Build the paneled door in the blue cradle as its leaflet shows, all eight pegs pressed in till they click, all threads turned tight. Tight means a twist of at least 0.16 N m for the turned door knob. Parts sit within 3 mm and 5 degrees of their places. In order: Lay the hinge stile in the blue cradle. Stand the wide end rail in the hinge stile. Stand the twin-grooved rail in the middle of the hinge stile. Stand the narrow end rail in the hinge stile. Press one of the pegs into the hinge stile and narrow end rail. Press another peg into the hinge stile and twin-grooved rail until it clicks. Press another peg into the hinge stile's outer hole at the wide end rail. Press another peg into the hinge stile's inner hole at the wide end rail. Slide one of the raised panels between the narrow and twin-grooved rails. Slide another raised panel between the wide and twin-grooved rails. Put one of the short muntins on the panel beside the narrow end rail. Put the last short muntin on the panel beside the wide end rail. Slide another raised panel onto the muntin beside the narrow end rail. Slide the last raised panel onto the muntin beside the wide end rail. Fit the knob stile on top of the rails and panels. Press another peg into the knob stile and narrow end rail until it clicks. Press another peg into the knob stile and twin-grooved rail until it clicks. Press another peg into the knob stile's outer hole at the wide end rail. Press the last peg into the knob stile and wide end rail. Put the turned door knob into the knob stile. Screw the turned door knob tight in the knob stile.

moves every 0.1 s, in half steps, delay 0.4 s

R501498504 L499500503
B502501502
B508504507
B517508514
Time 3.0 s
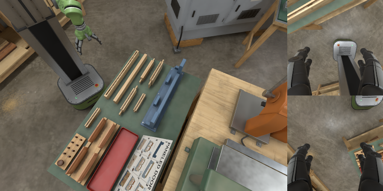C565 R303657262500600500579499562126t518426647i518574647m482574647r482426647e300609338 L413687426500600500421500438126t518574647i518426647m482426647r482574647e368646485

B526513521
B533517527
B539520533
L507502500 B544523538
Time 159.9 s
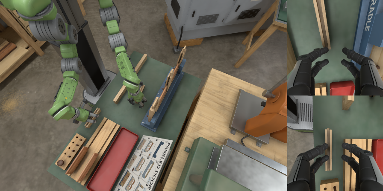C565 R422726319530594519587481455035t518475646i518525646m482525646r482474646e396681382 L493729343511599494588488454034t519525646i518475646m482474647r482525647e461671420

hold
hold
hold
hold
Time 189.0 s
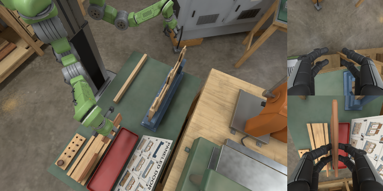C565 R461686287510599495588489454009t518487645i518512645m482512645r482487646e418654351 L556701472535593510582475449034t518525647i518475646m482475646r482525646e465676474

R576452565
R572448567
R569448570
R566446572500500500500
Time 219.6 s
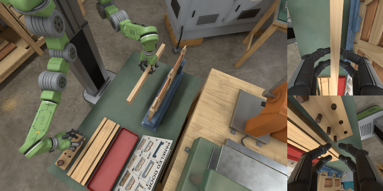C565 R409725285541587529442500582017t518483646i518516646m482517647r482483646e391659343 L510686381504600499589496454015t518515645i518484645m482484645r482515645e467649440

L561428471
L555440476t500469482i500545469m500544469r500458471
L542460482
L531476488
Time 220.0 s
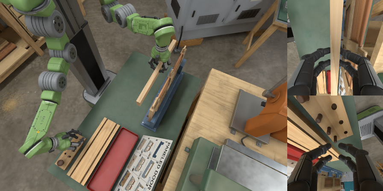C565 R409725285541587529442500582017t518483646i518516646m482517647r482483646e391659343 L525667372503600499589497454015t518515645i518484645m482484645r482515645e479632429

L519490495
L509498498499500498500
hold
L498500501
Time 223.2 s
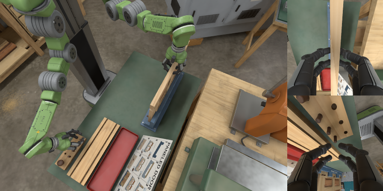C565 R409725285541587529442500582017t518483646i518516646m482517647r482483646e391659343 L540661364503600498589496454015t518515645i518484645m482484645r482515645e490623421

L498508504
L498508504
L498508504
hold
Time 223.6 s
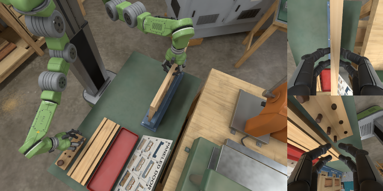C565 R409725285541587529442500582017t518483646i518516646m482517647r482483646e391659343 L540664364503600498589496454015t519515645i518484645m482484645r482515645e490626421

hold
hold
R503506503 Lt500473485i500542472m500541472r500461475
R505514506 Lt500487495i500521491m500521491r500480492
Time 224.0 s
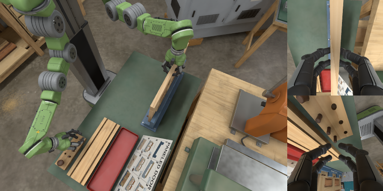C565 R409725285541587529442500581017t518483646i518516646m482517647r482483646e391659343 L540665364504600498588496453015t519515645i518484645m482484645r482515645e490627421

R505520506499500498500 Lt500501500i500501500m500500501r500499500
R505524506 Li500499500m500499500r500501500
R502520506 L498502504t500501500i500499500m500499500r500501500
R501512504 L498498504t500501500i500499500m500499500r500501500
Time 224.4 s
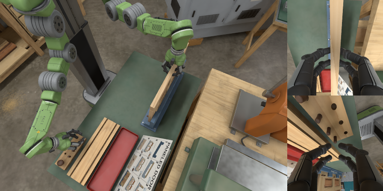C565 R409725285541587529442500582017t518483646i518516646m482517647r482483646e391660343 L540665364504600498588496453015t519515645i518484645m482484645r482515645e490627421

R500504503 L498484504t500503500i500497500m500497500r500503500
Rt500503500i500498500m500497500r500502500 L497470505t500507500i500494500m500494500r500507500
Rt500505500i500496500m500495500r500504500 L497460505t500507500r500507500
Rm500494500r500504500 L497458505t500504501i500496501
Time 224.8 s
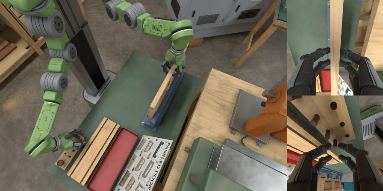C565 R410731286541586529442500581017t518483646i518516646m482517647r482483646e391662344 L540665364503600498588496454020t519517645i518481646m482481646r482517646e490627421

Rt500505500i500496500m500494500r500504500 L498462504t500502501r500502501
Rt500505500i500496500m500494499r500504500 L500472503r500501501
Rt500501500i500501500m500494500r500504500 L498486504
Rt500499500m500495500r500504500
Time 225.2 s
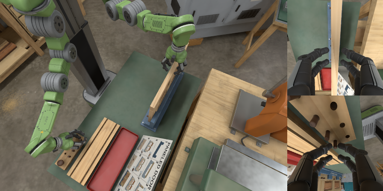C565 R410731286541586529442501582011t518487646i518514646m482513647r482486646e391663344 L540659365503600498589496454032t519524645i518476646m482476646r482524646e490623421

Rr500504500
Rr500505500
Rt500502499i500499500m500498499r500501500
R500498503t500506498i500493498m500491496r500507497
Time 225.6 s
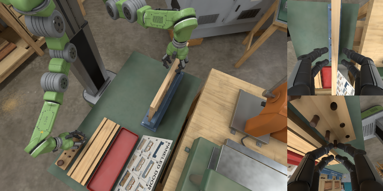C565 R410731286541586529442501582008t518489647i518513647m482507647r482490646e391663344 L540654365503600498589496454035t519525646i518474647m482475646r482525647e490618421

Rt500499500i500499500m500507499r500495499
Rt500492500i500504500m500512500r500491500
Rt500491500i500505500
Rt500495500 Lm500499501
Rt500499500i500502500
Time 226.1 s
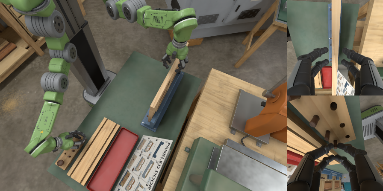C565 R410731286541586529442501582007t518490646i518513646m482505647r482492647e391663344 L540655365503600498589496454035t519525646i518474647m482475646r482525647e490618421

Rt500501500
hold
Rt500501500
hold
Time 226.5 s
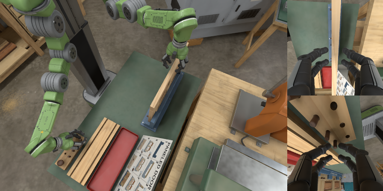C565 R410731286541586529442501582019t518482647i518517646m482516647r482484647e391663344 L540655365503600498589496454035t519525646i518474647m482475646r482525647e490618421

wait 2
R498494501
R498490501
R496480501
R493470501
R494470499
R496478501
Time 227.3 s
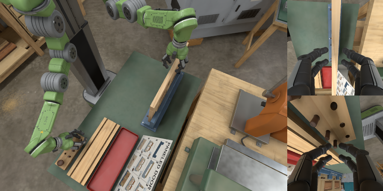C565 R410731286541587529442501582019t518483647i518517646m482517647r482483647e391663344 L540655365503600498589496454035t519525646i518474647m482474647r482525647e490618421

R498488501
hold
hold
hold
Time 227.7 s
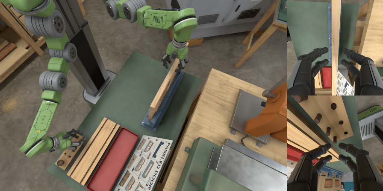C565 R409726285541587528442501582019t518483647i518517646m482517647r482483647e391660344 L540655365503600498589496454035t519525646i518474647m482474647r482525647e490618421

R501504504
R504514505501500502500
R505522506
R505524506
R504520505
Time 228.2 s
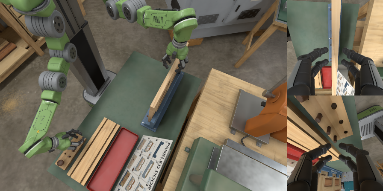C565 R409725285541586529442501582019t518483647i518517646m482517647r482483647e391660344 L540655365503600498589496454035t519525646i518474647m482474647r482525647e490618421

R501512504
hold
R500500503
hold
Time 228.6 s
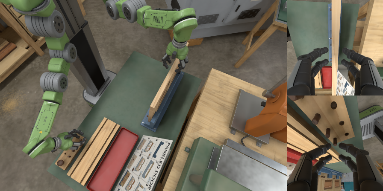C565 R410729286541587529442500581019t518483647i518517646m482517647r482483647e391662343 L540655365503600498589496454035t519525646i518474647m482474647r482525647e490618421

R500498503
Rt500503500i500498500m500496500r500504500
Rt500505500i500496500m500494500r500506500
Rt500505500i500496500
Rt500505500i500495500m500494499r500506499
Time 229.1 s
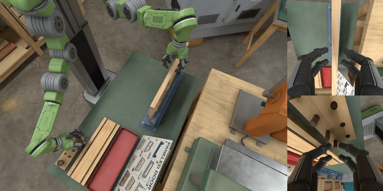C565 R410731286541587529442500582019t518483647i518517646m482517647r482483647e391663343 L540655365503600498589496454035t519525646i518474647m482474647r482525647e490618421

Rt500505500i500495500m500494500r500506500
Rt500505500i500495500m500495500r500505500
Rt500499500i500501500m500495500r500505500
Rt500504498i500493497m500495497r500505497
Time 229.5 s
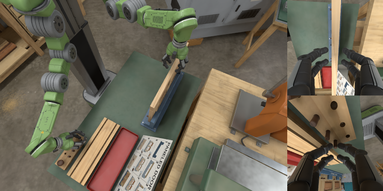C565 R410731286541587529442500582011t518487647i518514646m482512647r482488647e391663344 L540655365503600498589496454035t519525646i518474647m482474647r482525647e490618421

Rt500509496i500486494m500490494r500510494
Rt500513494i500482492m500485491r500515491
hold
Rm500486493r500514493
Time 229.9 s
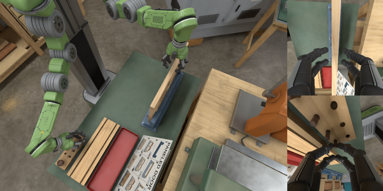C565 R410731286541587529442500582008t518489647i518513647m482507647r482493647e391663344 L540655365503600498589496454035t519525646i518474647m482474647r482525647e490618421

hold
hold
R500486503
R500472503
